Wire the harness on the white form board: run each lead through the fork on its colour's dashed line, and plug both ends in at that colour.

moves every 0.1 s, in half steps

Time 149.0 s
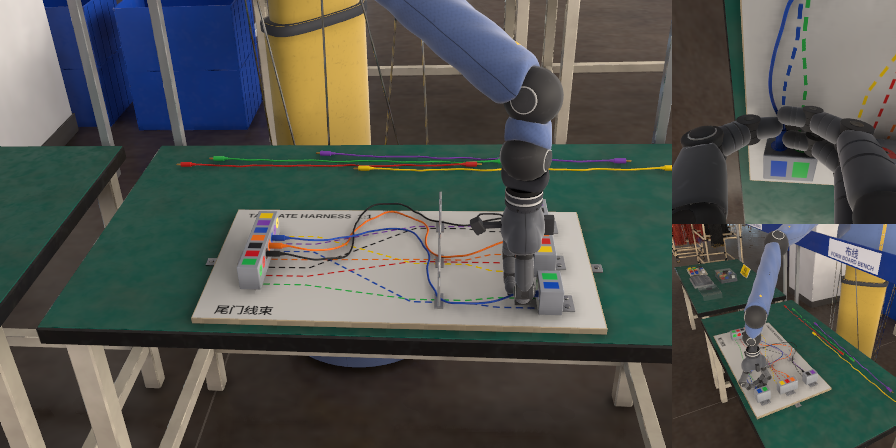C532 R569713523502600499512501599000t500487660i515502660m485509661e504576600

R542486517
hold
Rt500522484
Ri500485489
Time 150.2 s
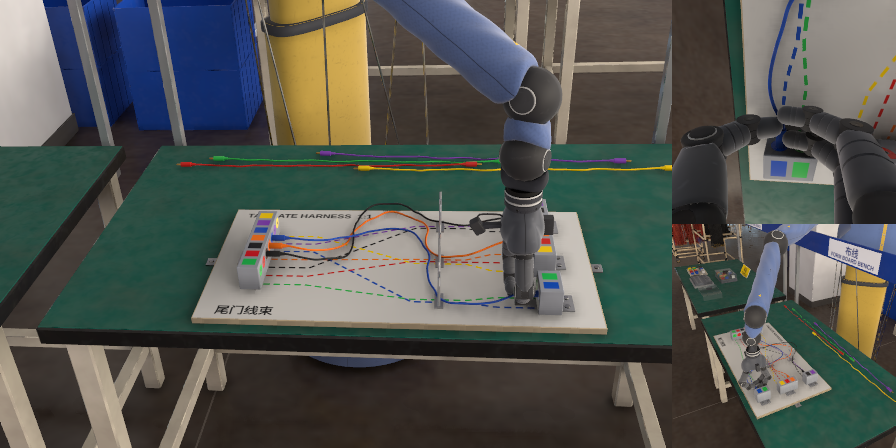C532 R569713523503600499512501599000t500487660i515502660m485509661e502575599

R505496507t500511492i500498495m500493494
Rt500496498i500513499m500506498
Rt500490499i500520500m500513499
Rt500488499i500520501m500514500
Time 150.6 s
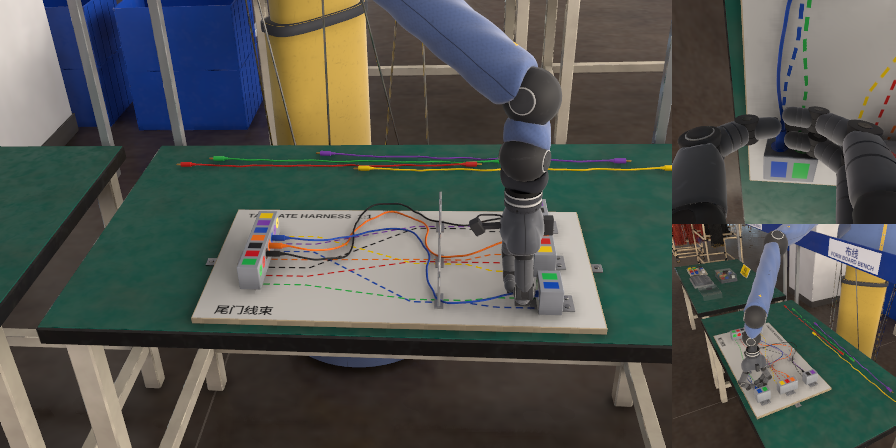C532 R569713523503600499511501599002t500485659i515508659m485511659e502575599

R501492506t500489500i500513501
R499486504t500496500i500505501m500504501
R497476504t500501500
R497464504t500502500i500499500m500499500
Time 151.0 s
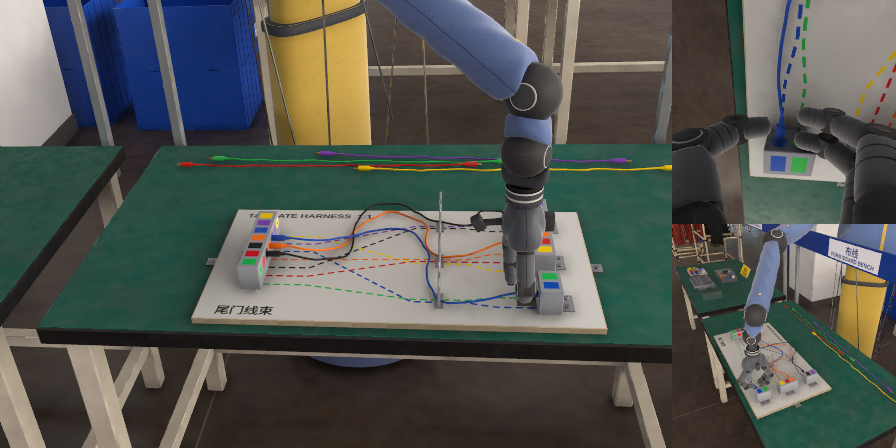C532 R569710523503600499511501599026t500475659i515524660m485523660e500573598

R495452505
R489438507502502502500
R485430506502502504500
R485440506
